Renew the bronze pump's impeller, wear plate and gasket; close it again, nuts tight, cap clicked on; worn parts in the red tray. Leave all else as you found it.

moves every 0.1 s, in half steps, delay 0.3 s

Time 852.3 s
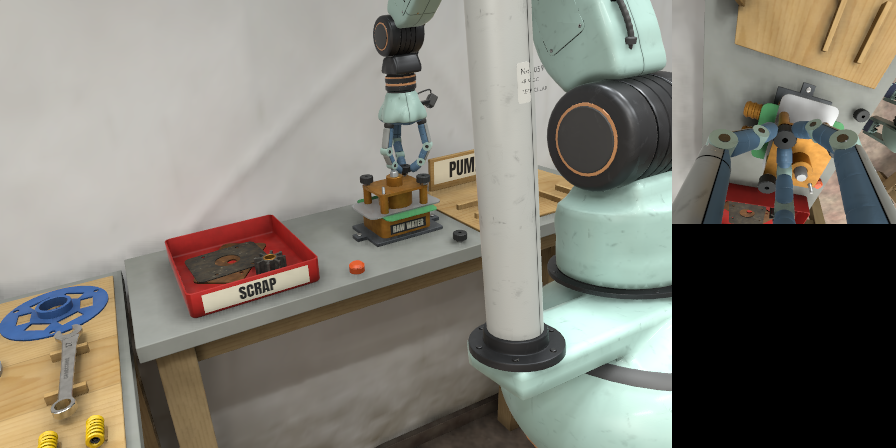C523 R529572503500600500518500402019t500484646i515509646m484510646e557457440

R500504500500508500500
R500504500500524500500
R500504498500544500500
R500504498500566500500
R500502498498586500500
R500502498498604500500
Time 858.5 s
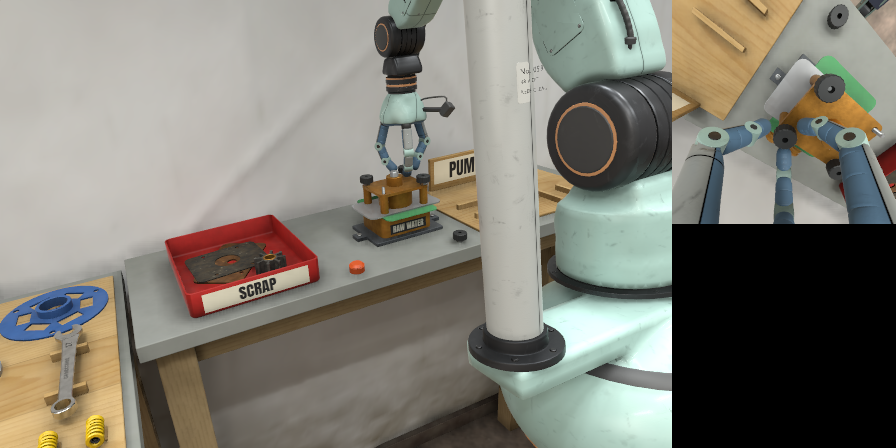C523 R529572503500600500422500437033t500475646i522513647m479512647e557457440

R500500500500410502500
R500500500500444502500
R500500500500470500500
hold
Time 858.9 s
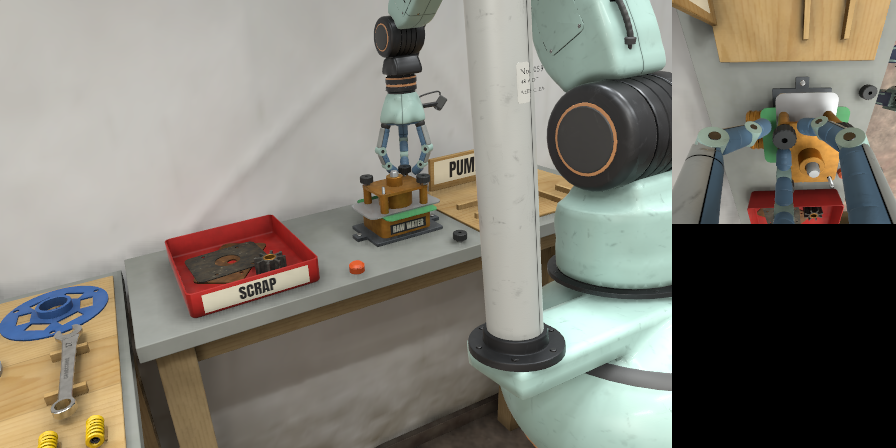C523 R529572503500600500496500400033t500475646i522513647m479512647e557457440

hold
R500500500500502500500t500504500i495497500m505497500
R500500500500508500500
R500500498500524500500t500504501i495497500
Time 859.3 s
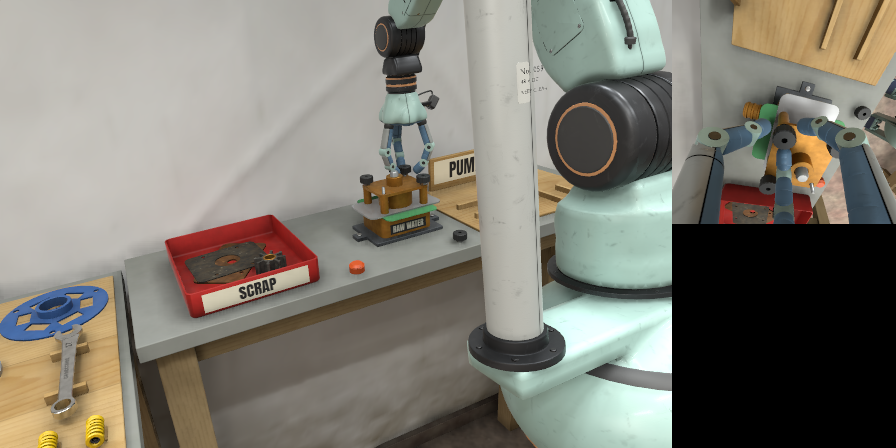C523 R529572503500600500515500401033t500475646i522513647m479512647e557457440

R500500498500542500500t500504500i495497499m505497499
R500500500500574498500t500505500i495497499m501500499
R500500500500604498500t500501499i498499499m501499499
R500500500500618498500t500507497i490495495m510493495
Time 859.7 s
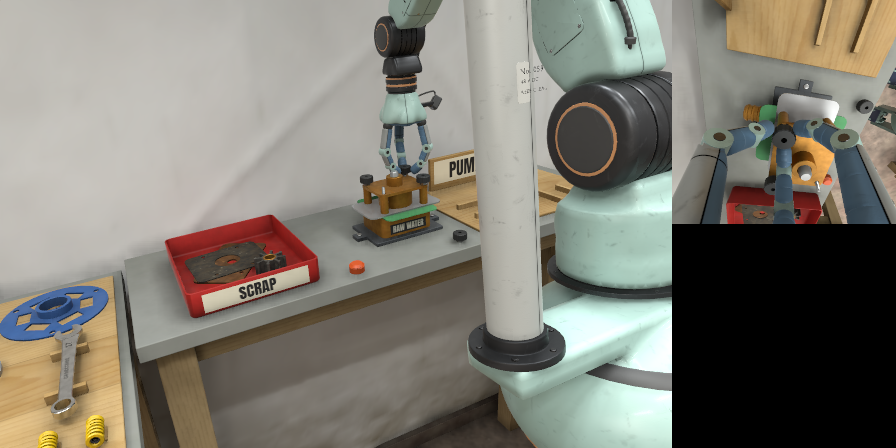C523 R529572503500600500503500400024t500479647i517510647m483510647e557457440

R500500500500618500500t500514493i481490489m519488489
R500500500500620500500t500520490i475487484m525484484
R500498500500620498500t500519490
R500498500500620498500m523485485
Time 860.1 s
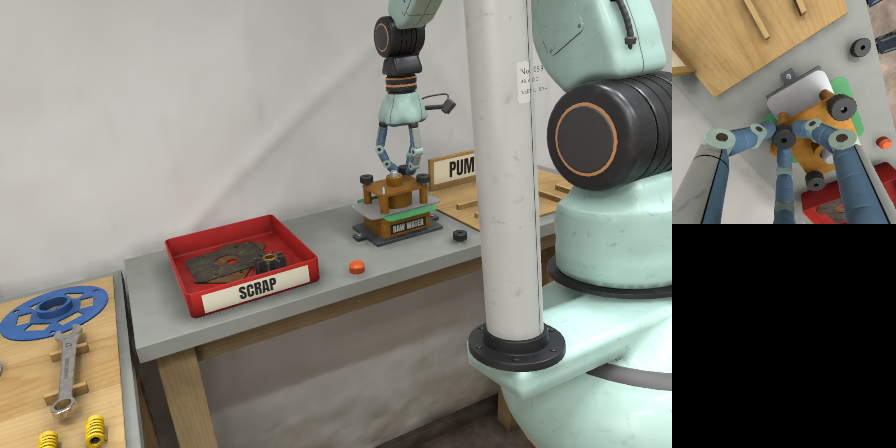C523 R529572503500600500433500426021t500481646i516509647m484510646e557457440

R500498500500620498500
R500498500500618498500
R500498500500620500500
R500498500500620500500
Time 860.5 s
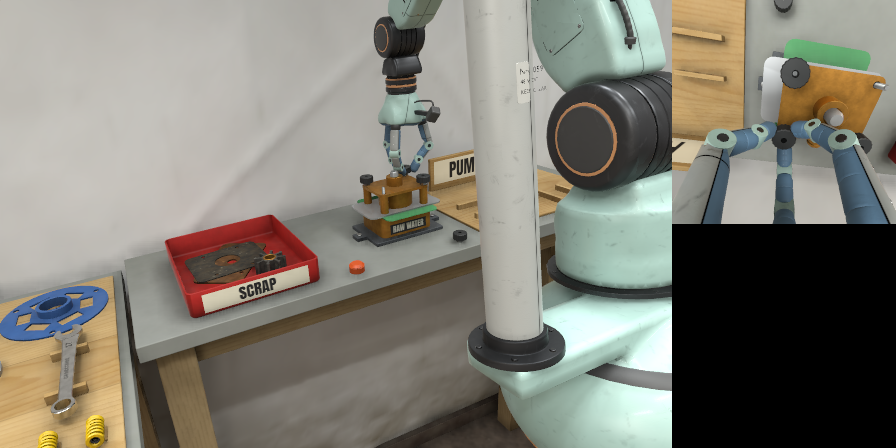C523 R529572503500600500400500507019t500482646i515508646m485509646e557457440

R500498500500622498500
R500498500500618498500
R500498500500620500500
R500498500500620500500
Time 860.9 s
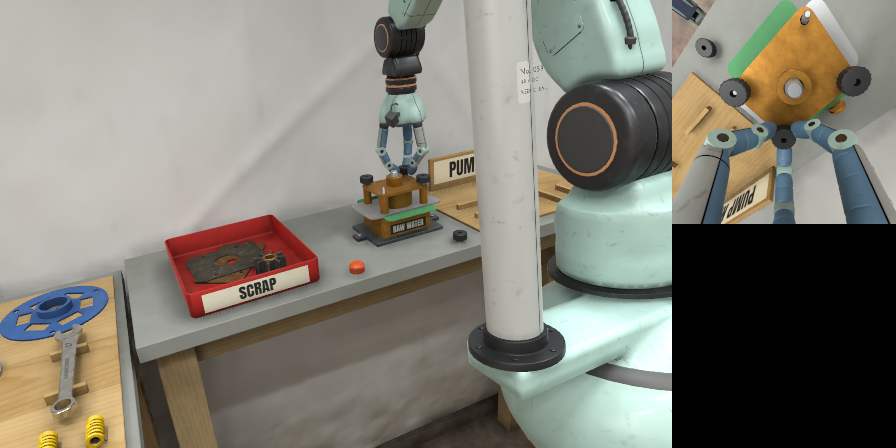C523 R529572503500600500443500582019t500482646i515508646m485509646e557457440

R500498500500620498500
R500498500500620498500
R500498500500620498500
R500498500500620500500
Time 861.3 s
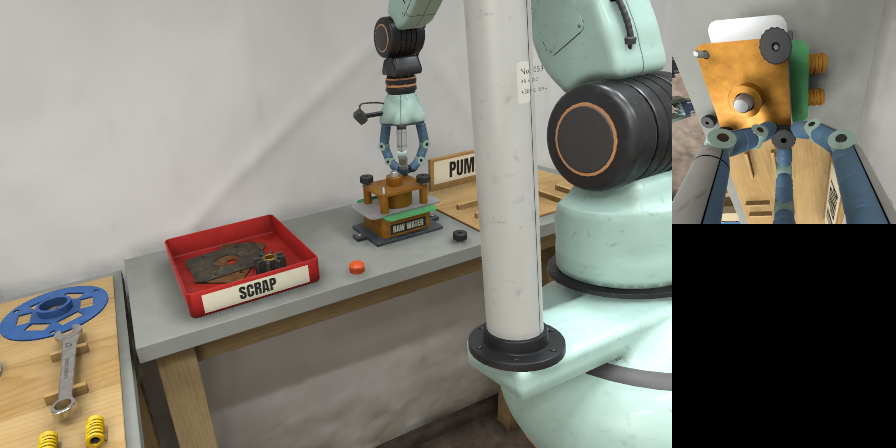C523 R529573503500600500528500596019t500482646i515508646m485509646e557457440

R500498500500620500500
R500498500500620498500
R500498500500620498500
R500498500500618498500
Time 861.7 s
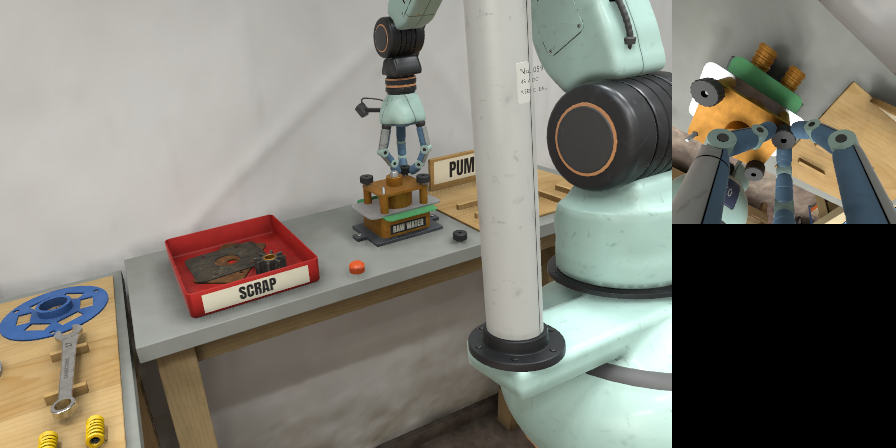C523 R529573503500600500593500538019t500482646i515508646m485509646e557457440

R500498500500616498500
R500498500500600500500
R500498500502576500500
R500498500500542498500
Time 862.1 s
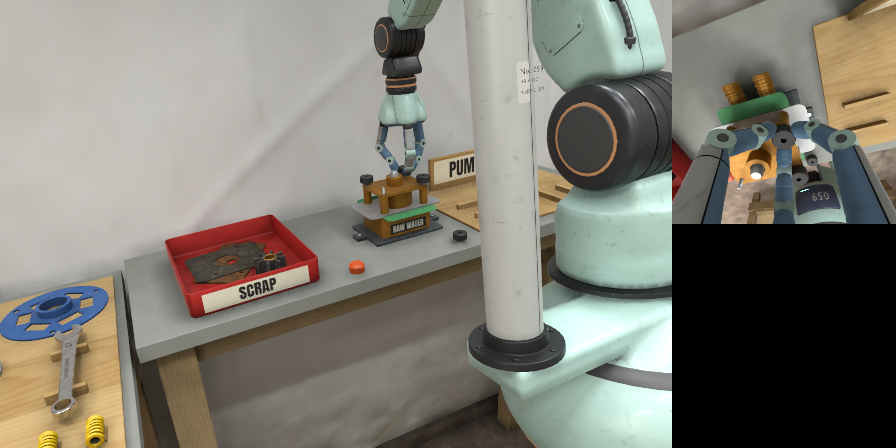C523 R529573503500600499587500452019t500482646i515508646m485509646e557457440

R500498500500514500500
hold
R500498500500500500500
hold
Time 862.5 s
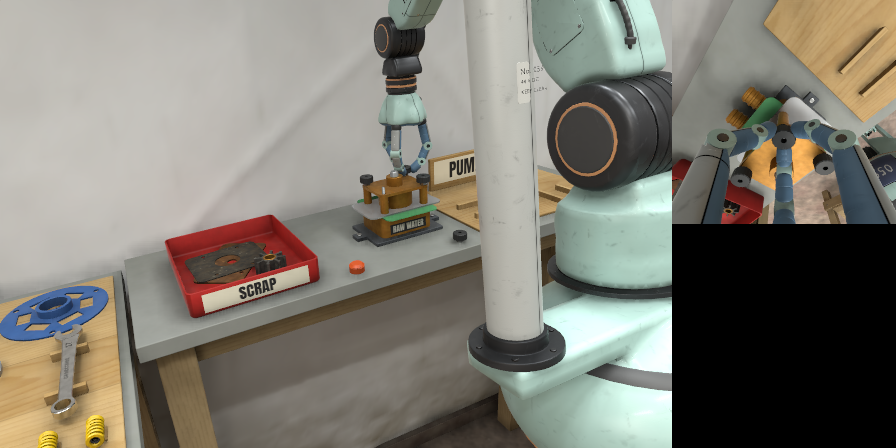C523 R529573503500600500556500417019t500482646i515508646m485509646e557457440

hold
hold
Ri476488485
R500496500
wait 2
R498496500500496500500t500513493i481491489m518489489
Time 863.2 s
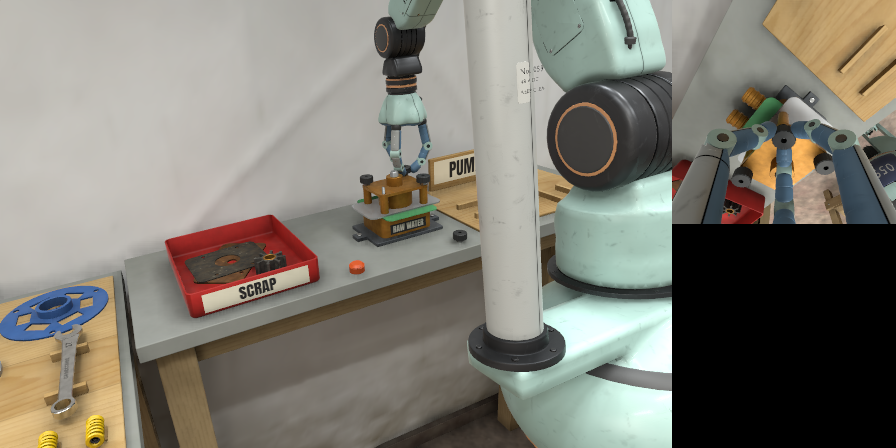C523 R529573503500600500556500417019t500482646i515509646m485509646e557457440

R498496500500488500500t500505498i493497497m507496497
R500496500500468500500t500499500i501500500m499501500
R500496500500444500500t500497500i503501500m498502500
R498498500500414502500t500495500i504502500m497503500
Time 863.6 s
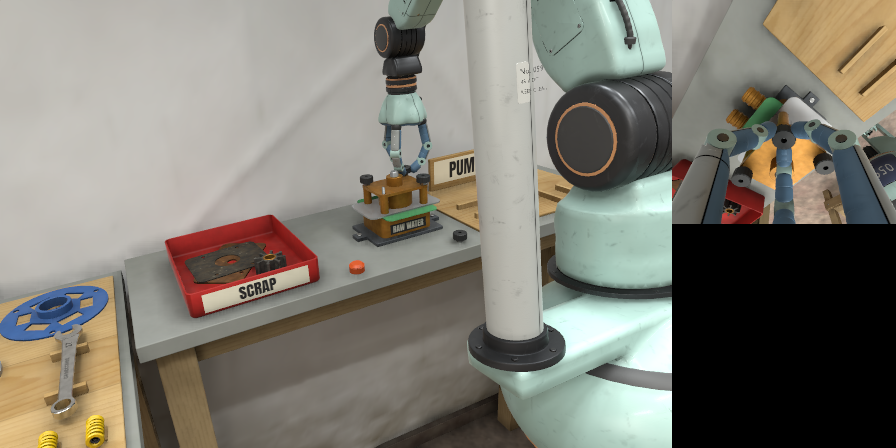C523 R529573503500600500557500418019t500482646i515509646m484509646e557457440

R500500498500392502500
R500500500500382502500t500498500i503501500
R500500500500382502500t500499500m498501500
R500500500500380500500t500499500i502500500
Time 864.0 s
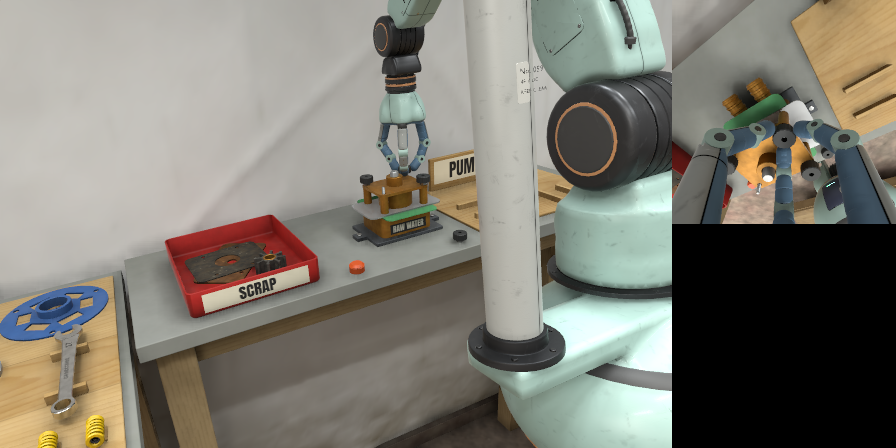C523 R529572503500600500585500447026t500479646i517511647m482511647e557457440

R500500500500382500500
R500500500500380502500i501500500
R500500500500382502500
R500500500500380502500
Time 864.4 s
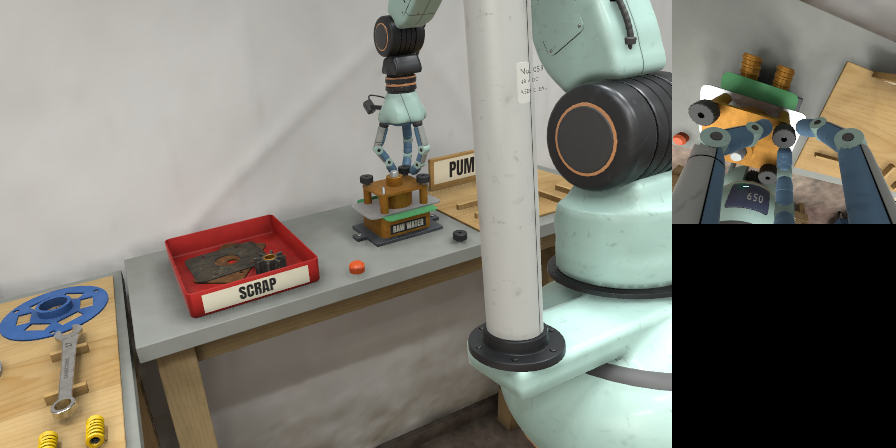C523 R529572503500600500595500532031t500477646i520512647m480512647e557457440

R500500500500382500500
R500500500500382500500
R500500500500380502500
R500500500500382502500
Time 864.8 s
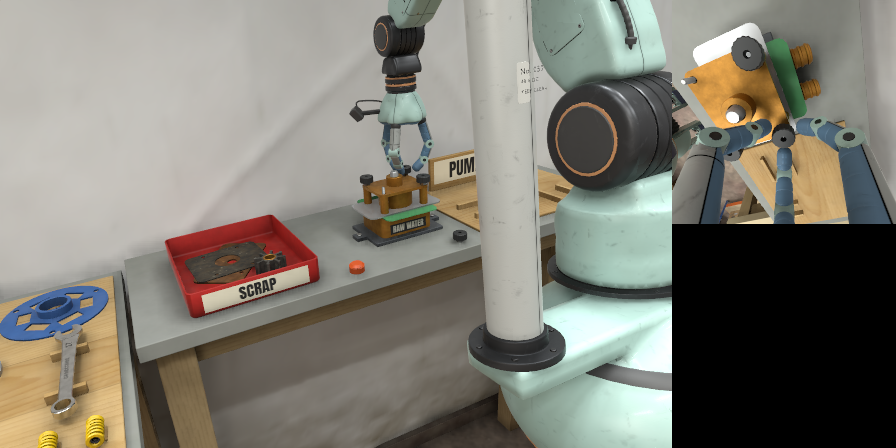C523 R529572503500600500533500594032t500476646i521512647m479513647e557457440

R500500500500382500500
R500500500500380500500
R500500500500382500500
R500500500500380500500
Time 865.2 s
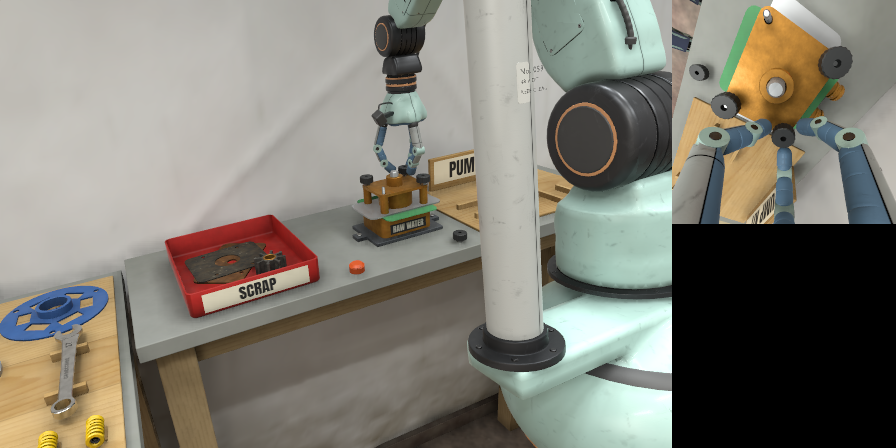C523 R529572503500600500448500585032t500476646i521512647m479513647e557457440

R500500500500378500500
R500500500500380502500
R500500500500380502500
R500500500500382500500
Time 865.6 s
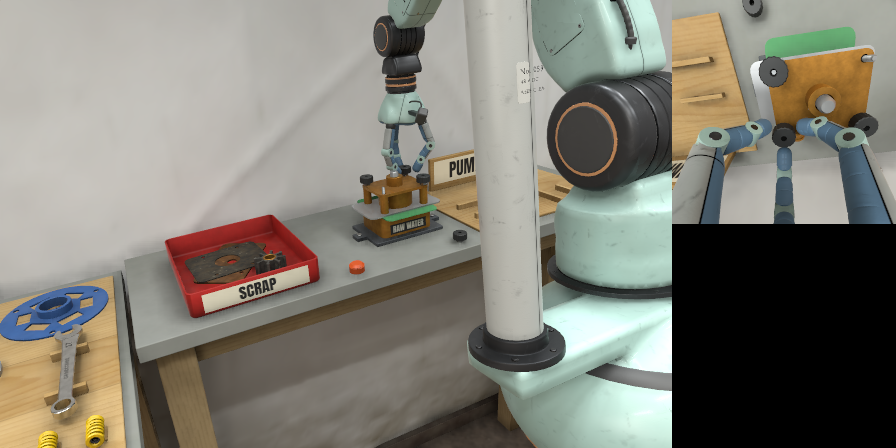C523 R529572503500600500401500512032t500476646i521512647m479513647e557457440

R500500500500382500500
R500500500500380500500
R500500500500386502500
R500500500500410502500
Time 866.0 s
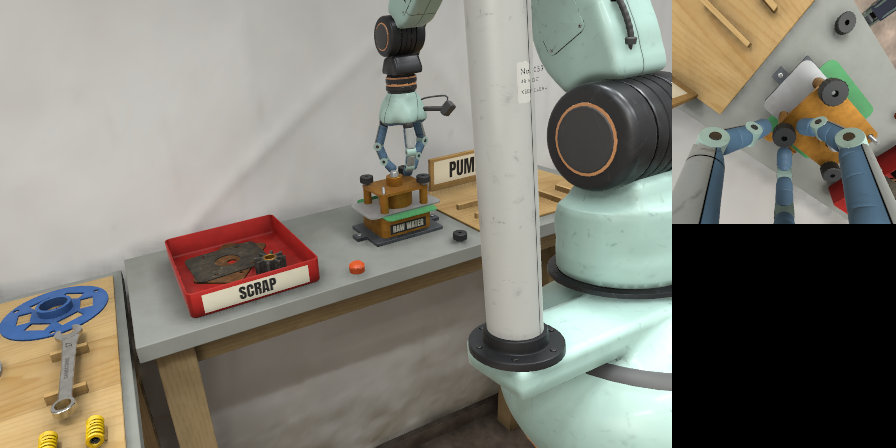C523 R529572503500600500429500430032t500476646i521512647m479513647e557457440

R500500500500440500500
R500500500500470500500
hold
hold
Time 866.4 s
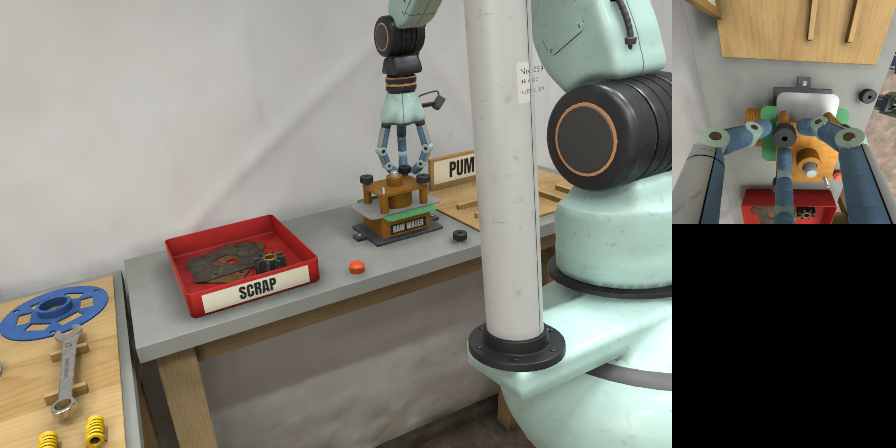C523 R529572503500600500501500400032t500476646i521512647m479513647e557457440

hold
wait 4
R500502498500502500500t500504500i495497500m505497500
R500502498500506500500
R500500500500522500500t500504501m505497500
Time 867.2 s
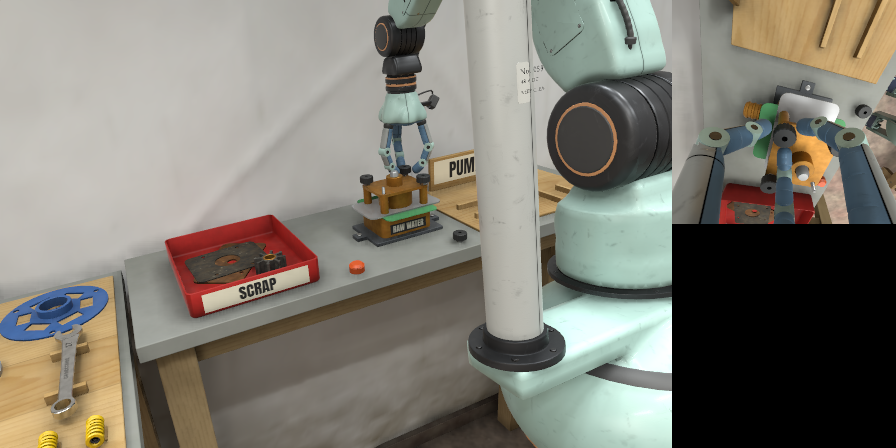C523 R529572503500600500514500401032t500476646i521512647m479513647e557457440

R500500500500544498500t500504501i495497500m505497500
R500500500500576498500t500499500i499500500m505497500
R500500500500602500500t500507496i490495495m509494495
R500500500500616500500t500514493i481491489m517488489
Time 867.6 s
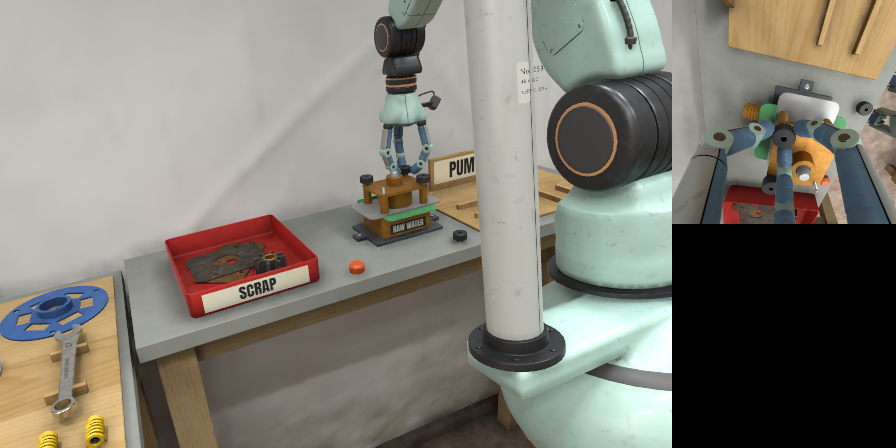C523 R529572503500600500507500400024t500479647i518510647m483510647e557457440

R502500500500620498500t500520490i475487484m523484483
R502500500500622498500m522484484
R500500500500620498500
R502498500500618500500
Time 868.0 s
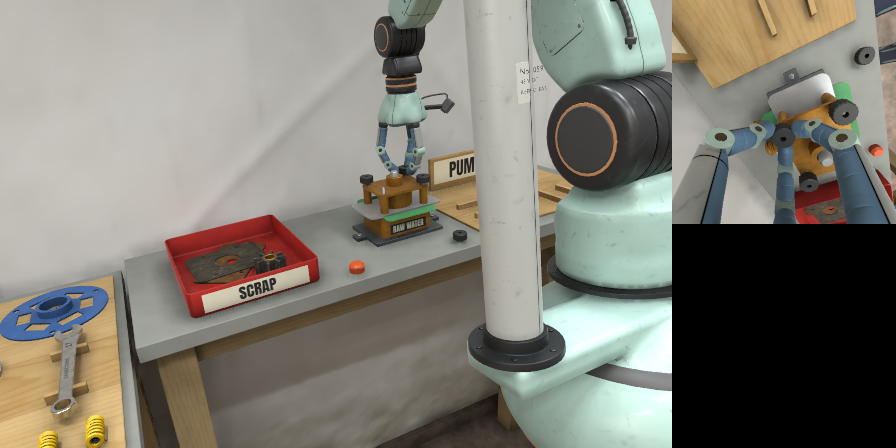C523 R529572503500600500441500419021t500481646i516508646m486510647e557457440

R502498500500618500500
R502500500500620498500
R500500498500620498500
R500498498500620500500m521483485
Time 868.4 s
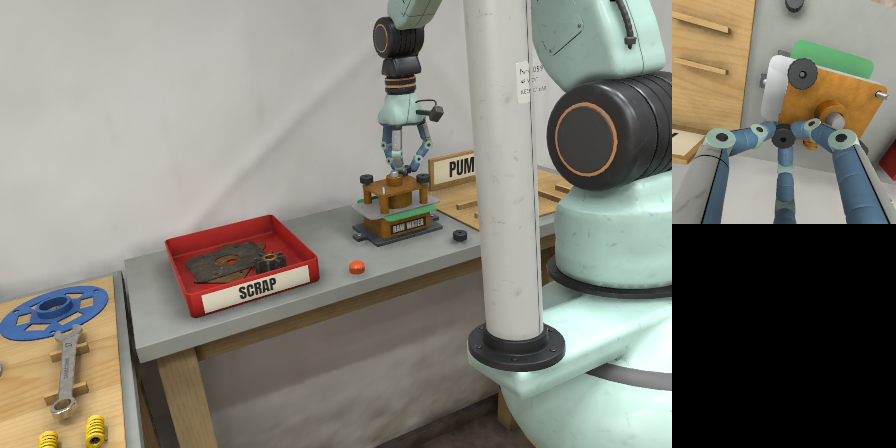C523 R529572503500600500400500496019t500482646i515508646m486510646e557457440

R502498498500620500500
R500500498500620500500
R500500498500620500500
R500498498500618500500i477489486
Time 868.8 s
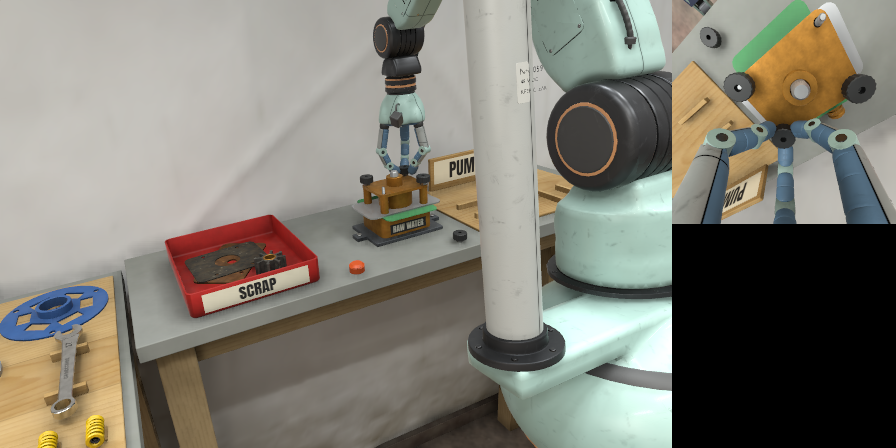C523 R529573503500600500435500576019t500482646i515508646m486510646e557457440

R500498498500620498500
R500500498500618498500m520482485
R498500498500620500500
R498498498500622500500
